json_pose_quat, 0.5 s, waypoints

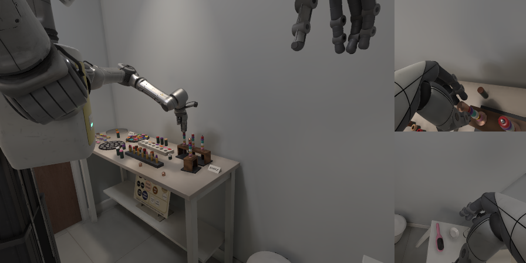R 500 -454 1337, 0 0 -100, 100 0 0, 104, tips 9 -10 133, 25 112 135, 7 113 135, -11 113 131. L 588 425 971, 1 -2 -100, -34 -94 2, 21, tips 16 -32 134, 26 -69 135, 6 -70 135, -11 -45 62. Base. Camera 169 -697 1298, 39 88 -27, 91 -42 -2
{"right": {"position": [0.500, -0.454, 1.337], "rotation": [0.001, -0.707, -0.707, 0.001], "gripper": 0.104, "thumb": [0.009, -0.010, 0.133], "index": [0.025, 0.112, 0.135], "middle": [0.007, 0.113, 0.135], "ring": [-0.011, 0.113, 0.131]}, "left": {"position": [0.588, 0.425, 0.971], "rotation": [0.009, 0.985, -0.172, 0.006], "gripper": 0.021, "thumb": [0.016, -0.032, 0.134], "index": [0.026, -0.069, 0.135], "middle": [0.006, -0.070, 0.135], "ring": [-0.011, -0.045, 0.062]}, "base": [0.000, 0.000, 0.000]}

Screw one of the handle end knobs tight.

{"right": {"position": [0.500, -0.454, 1.338]}, "left": {"position": [0.589, 0.424, 0.971], "rotation": [0.001, 0.987, 0.164, 0.001], "gripper": 0.013, "thumb": [0.017, -0.040, 0.133], "index": [0.026, -0.067, 0.135], "middle": [0.007, -0.065, 0.134], "ring": [-0.011, -0.044, 0.072]}}
